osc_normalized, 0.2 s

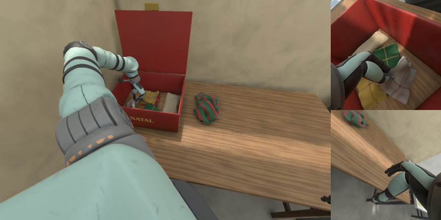R 428 -185 984, 0 -1 -100, 88 48 -1, 71, tips 12 -3 105, 17 81 106, 3 81 105. L 227 631 905, -41 18 -90, -55 73 40, 0, tips 13 -29 104, 18 -40 105, 7 -41 106. Base. Head 54 49. Camera 55 65 1474, 36 54 -77, 81 -58 -3

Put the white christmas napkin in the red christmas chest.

[0.000, 0.000, 0.000, 0.000, 0.000, 0.000, -0.76, 0.000, 0.000, 0.000, 0.000, 0.000, 0.000, 0.000, 0.000, 0.000, 0.058, -0.067, -0.040, -0.006, -0.006, 0.025, 1.00, 0.000, 0.000, 0.000, 0.000, 0.000, 0.000, 0.000, 0.000, 0.000, 0.000, 0.000, 0.000, 0.000, 0.000]
